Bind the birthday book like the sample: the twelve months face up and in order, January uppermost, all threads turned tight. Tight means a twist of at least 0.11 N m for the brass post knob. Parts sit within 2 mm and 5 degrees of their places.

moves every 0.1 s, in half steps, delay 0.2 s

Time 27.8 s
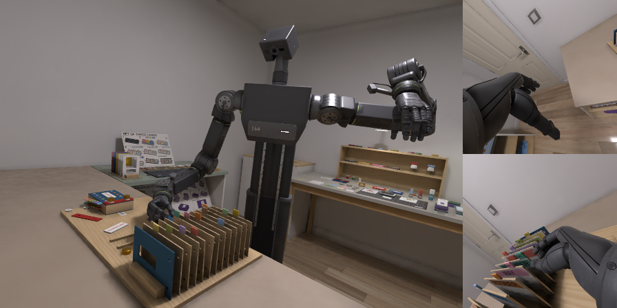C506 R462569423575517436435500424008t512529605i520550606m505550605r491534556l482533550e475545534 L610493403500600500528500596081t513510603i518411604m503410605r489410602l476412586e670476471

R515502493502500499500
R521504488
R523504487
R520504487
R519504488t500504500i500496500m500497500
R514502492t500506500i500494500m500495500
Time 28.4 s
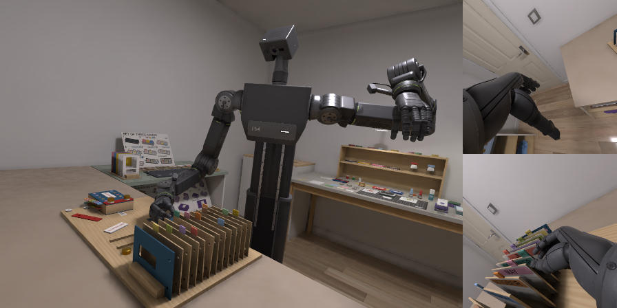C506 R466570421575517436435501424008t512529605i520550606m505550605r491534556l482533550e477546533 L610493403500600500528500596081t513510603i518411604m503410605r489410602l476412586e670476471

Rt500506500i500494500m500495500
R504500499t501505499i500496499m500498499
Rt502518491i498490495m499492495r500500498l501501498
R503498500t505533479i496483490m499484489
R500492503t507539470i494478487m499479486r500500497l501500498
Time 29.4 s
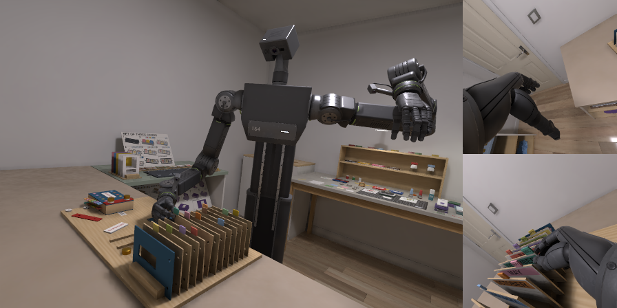C506 R466567421575518436435501424000t512537603i520545605m505546604r492534552l482533547e473544536 L610494403500600500528500596081t513510603i518411604m503410605r489410602l476412586e670476471

R403460583
R391462595r500501498l500501498
R389462599
R394464598507500492500
R407470592516500485500r500501498l500501499
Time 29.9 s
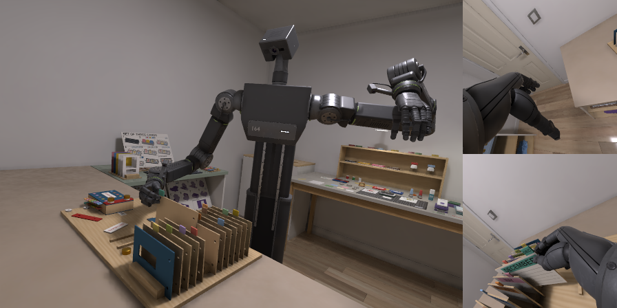C506 R448559436575518436435501424000t512537603i519546605m505546604r492534549l482534544e466538547 L610493403500600500528500596081t513510603i518411604m503410605r489410602l476412586e670476471

R433482577530500474500e439438555
R461494561539500465500e434428551
R483502546547500459500e430424544
R494506538548500458500e435424533
R499508534550500456500e437424523
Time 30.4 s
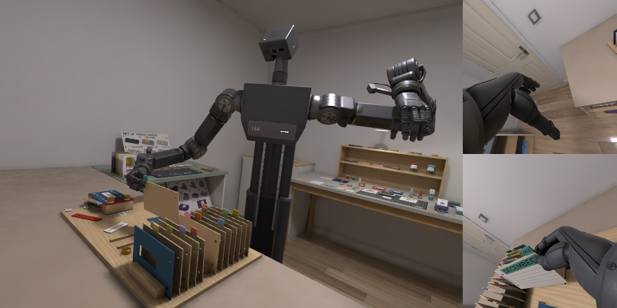C506 R432555453577517439437524426000t512537603i519546605m505546604r492535547l482535543e454526558 L609493403500600500528500596081t513510603i518411604m503410605r489410602l476412586e670476471

R501512534551500458500
R501514534551500458500
R503516533552500460500
R502520532553502461500
R505522532555502463500
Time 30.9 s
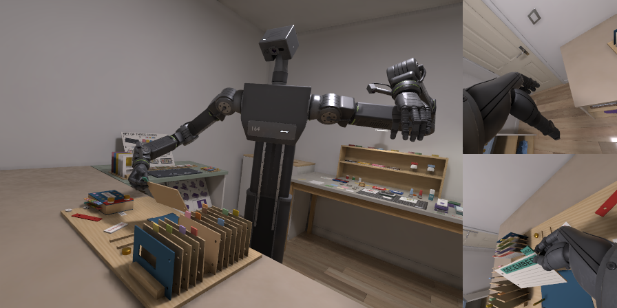C506 R432557460582514444450565443000t512537603i519546605m505546604r492535547l482535543e442511561 L609493403500600500528500596081t513510603i518411604m503410605r489410602l476412586e670476471

R503526530555504463500
R506528531555502463500e454450467
R506528531555502463500e457456460
R505530529554502466500
R504530528551502468500
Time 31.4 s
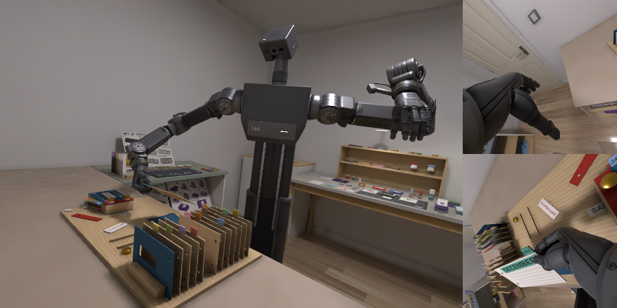C506 R433562467584511447472593475000t512537603i519546605m505546604r492535547l482535543e432500555 L609493403500600500528500596081t513510603i518411604m503410605r489410602l476412586e670476471

R504532525545502473500
R503532518531502481500
R503532510
R504524505
hold
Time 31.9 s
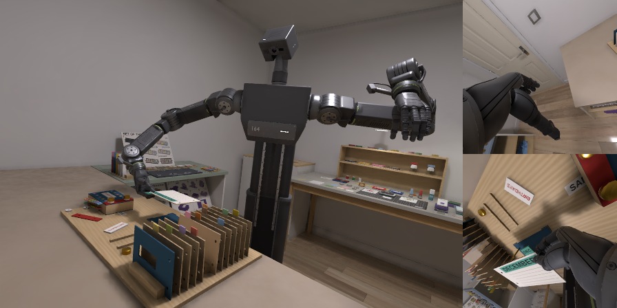C506 R434569471586510449492600506000t512537603i519546605m505546604r492535547l482535543e428499548 L609493403500600500528500596081t513510603i518411604m503410605r489410602l476412586e670476471

R501504502
Rt507536473r500501500
hold
hold
R503506500504500502500
R504514499508500504500
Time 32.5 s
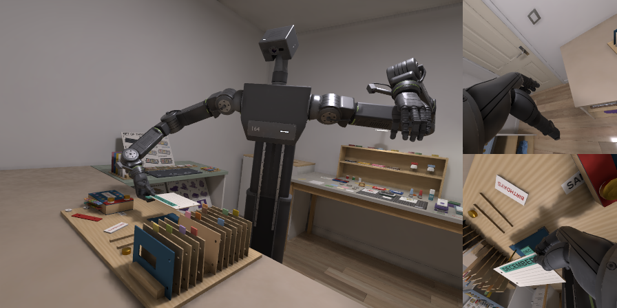C506 R434571471586510449492599507000t512537603i519545605m505546604r492536547l482535543e429501548 L609493403500600500528500596081t513510603i518411604m503410605r489410602l476412586e670476471

R506518498511500507500
R506520498511500507500
R504518499
R503518500
R501516502
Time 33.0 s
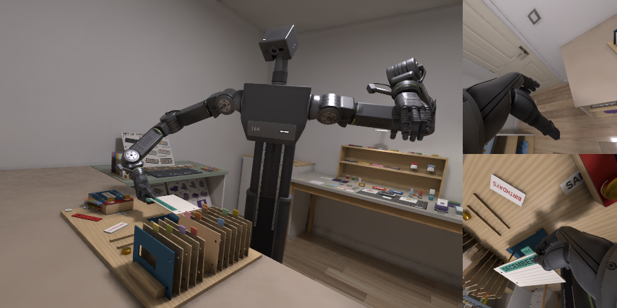C506 R435575471585516450489599513000t512537603i519545605m505546604r492536547l482535543e428501546 L609493403500600500528500596081t513510603i518411604m503410605r489410602l476412586e670476471

R501516502
R501514502
R500514503
R500510503502496499500
R500506503502492499500
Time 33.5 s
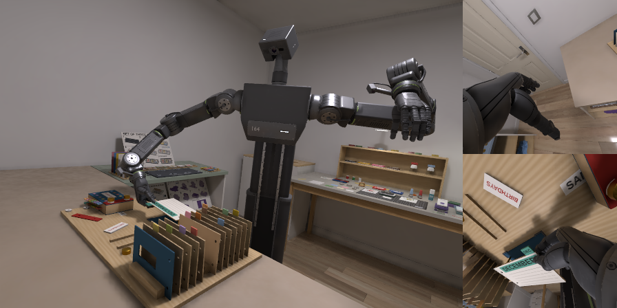C506 R435578471585517450489598513000t512537603i519545605m505546604r492536547l482535543e430504545 L609493403500600500528500596081t513510603i518411604m503410605r489410602l476412586e670476471

R501502502502496499500
R501500502500504500500
R502500503500512500500
R502500503498514501500
R501500502500506500500
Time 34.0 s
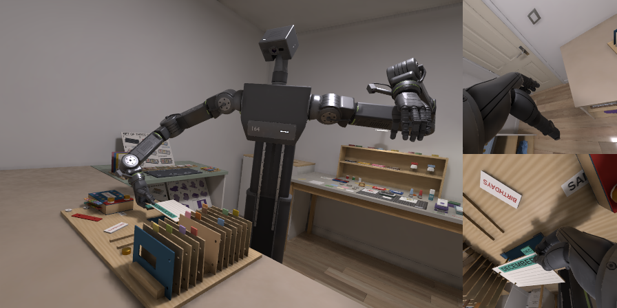C506 R435579471586517451489598514000t512537603i519545605m505546604r492536547l482535543e430505545 L609493403500600500528500596081t513510603i518411604m503410605r489410602l476412586e670476471

R501502502500496500500
R502502499502490499500
R500502500500488500500
R500502500500496500500
R500502503500502500500
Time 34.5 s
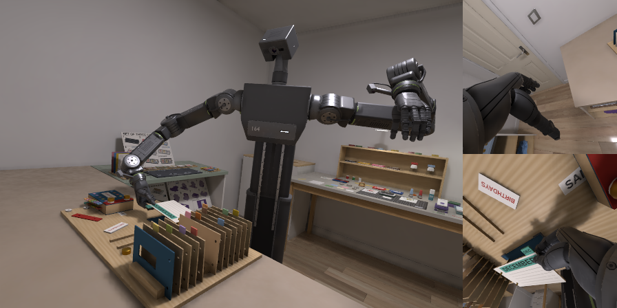C506 R435580471585517451489598515000t512537603i519545605m505546604r492536547l482535543e430506544 L609493403500600500528500596081t513510603i518411604m503410605r489410602l476412586e670476471

hold
R502500503500504500500
R501500502t507536474m498479486
hold
hold
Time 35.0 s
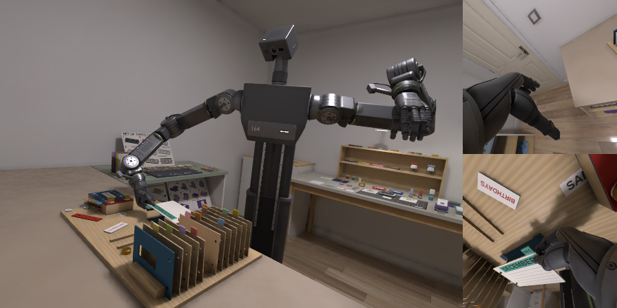C506 R435580471585517450489598515000t512537603i519545605m505546604r492536547l482535543e430506544 L609493403500600500528500596081t513510603i518411604m503410605r489410602l476412586e670476471

R503508500509500511500
R504516499518500519500
R506522498525500529500
R505522496525500529500t505529482i496483491m498484490
R502514499517500522500t501511496i499494498m499494498
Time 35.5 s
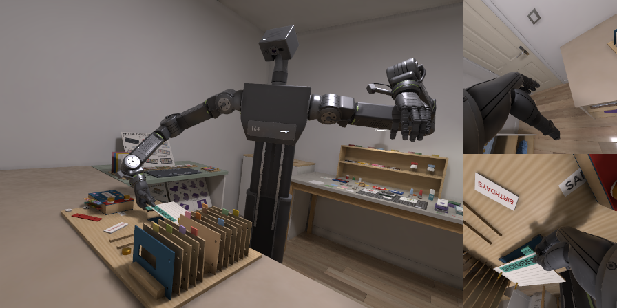C506 R435583471584525451483596520000t512537603i519545605m506546604r492536547l482535543e429504543 L609493403500600500528500596081t513510603i518411604m503410605r489410602l476412586e670476471

Rt500499500i499501500m500501500
R498502504t500499500i499501500
R495500506t500501499m500499499
R487492513498498501500t500501499m500499499
R478482520494498505500t500499499i500502499m500502499
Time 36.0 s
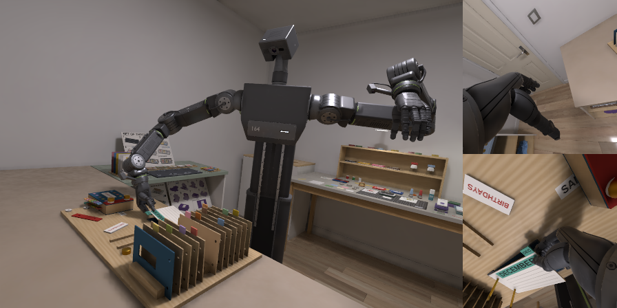C506 R435586471580539454472591529001t512535604i520547605m506549605r492536547l482535543e427502542 L609493403500600500528500596081t513510603i518411604m503410605r489410602l476412586e670476471

R476458518483496511500t500498499i499503499
R483434513471494515500e466386506
R494428502466492519500t500497501i500500501m500499501r500499502l500499502e465378494
R507442492463490518500t500497502m500499501r500498503e483416508
R515458486465490517500r500498505l500498504e508476537
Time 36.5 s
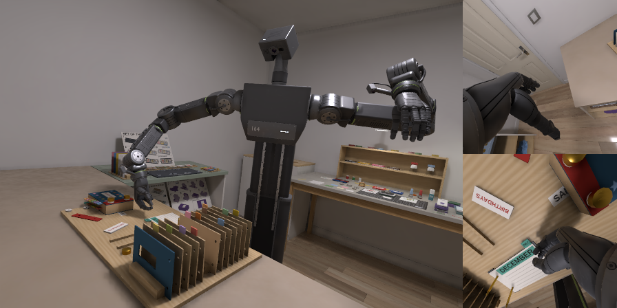C506 R431578473578539452466592519005t512533603i519550604m506550604r492536547l482535543e423487544 L609493403500600500528500596081t513510603i518411604m503410605r489410602l476412586e670476471

R516466485462490519500t501498501r500500504l500499503e530524568
R516466485454490526500r500500502l500500503e547550587
R519468482446488529500i500501500r500500502l500500501e564576592
R524470479442486533500r500499503l501499502e575590584
R528472474439486532500l501499502e580594570
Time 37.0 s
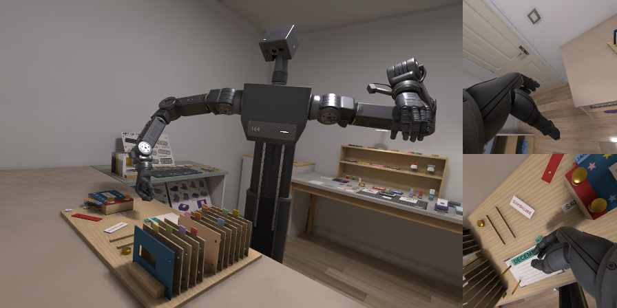C506 R434570470576537447451587491007t513529605i520549606m506549605r492534553l481534548e428489556 L609493403500600500528500596081t513510603i518411604m503410605r489410602l476412586e670476471

R531472471437486533500e583594555
R534476469437486533500
R544482466439486532500
R559490462439486532500
R580500453439486532500
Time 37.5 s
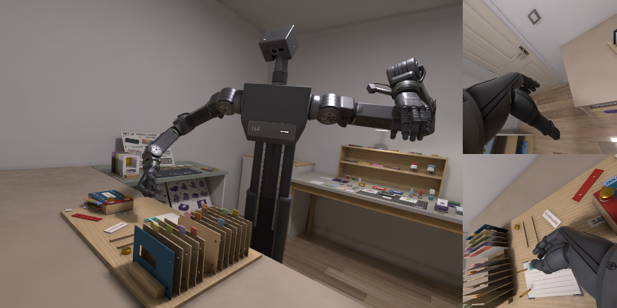C506 R439564464574531440436561452008t513529605i520550606m506549605r492533555l482533550e445509567 L609493403500600500528500596081t513510603i518411604m503410605r489410602l476412586e670476471

R600510446440488531500
R616520438445488530500
R624526434448488528500
R618526436457490523500
R603522440468492517500e590554443
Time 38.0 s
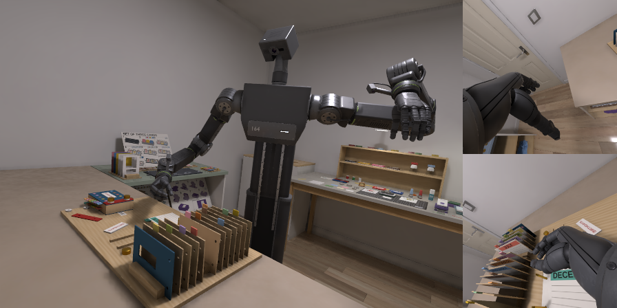C506 R457565453574522436433520429008t513529605i520550606m506549605r492533555l482533550e473534561 L610493403500600500528500596081t513510603i518411604m503410605r489410602l476412586e670476471

R582518449483496511500e548530458
R561514458e521518471
R534510476e508510484
Re502504493
R502500499500500500500
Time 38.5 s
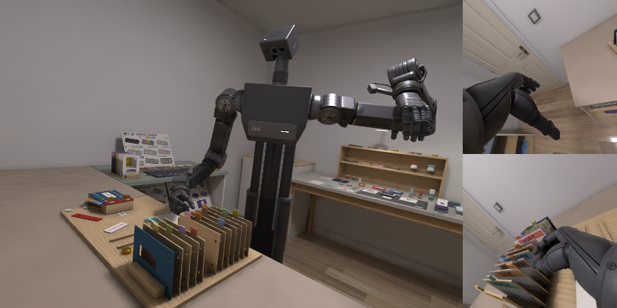C506 R476569441575518436435500424008t513529605i520550606m506549605r492533555l482533550e485542552 L610493403500600500528500596081t513510603i518411604m503410605r489410602l476412586e670476471

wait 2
R500500503
hold
R503500500
R509502493
R516504485
R522506480e502506486
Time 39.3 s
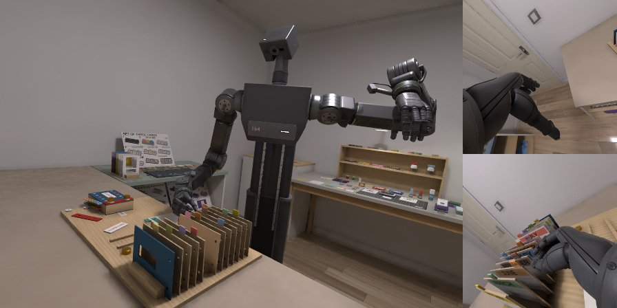C506 R478569440575518436435500424008t513529605i520550606m506549605r492533555l482533550e486542552 L610493403500600500528500596081t513510603i518411604m503410605r489410602l476412586e670476471

R522506480t500504500i500495500m500496500e497504490
R516504488t500505500i500494500m500495500e495502494
R508502494t500505500i500494500m500495500e498502497
Rt500505500i500495500m500495500e499500498
Rt501513495i499493497m499494497r500500499
